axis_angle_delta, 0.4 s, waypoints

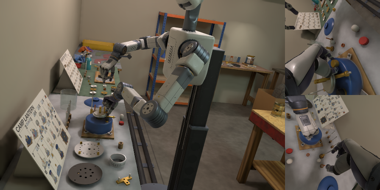R 443 -217 1063, 0 0 -100, 71 70 0, 27, tips 15 18 124, 15 77 126, 6 44 74, -10 40 66, -22 39 60. L 432 -39 918, 36 7 -93, -18 98 1, 13, tips 15 -27 124, 15 -65 126, 7 -44 63, -9 -41 57, -22 -41 51. Base. Camera 513 1326 1538, -19 -92 -33, -98 14 15

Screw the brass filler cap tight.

right position: 0.0 0.0 0.0; gripper: 2.8; thumb: 0.0 0.0 0.0; index: 0.0 0.0 -0.1; middle: 0.0 0.0 -0.1; ring: 0.0 0.0 0.0; little: 0.0 0.0 0.0
left position: 0.1 -0.1 -0.1; rotation: 0.00 0.00 1.00 40.5; gripper: 2.0; thumb: 0.0 0.4 0.0; index: 0.0 -0.6 -0.1; middle: 0.0 0.1 0.7; ring: 0.0 0.1 0.6; little: 0.1 0.3 0.5
base: 0.0 0.0 0.0
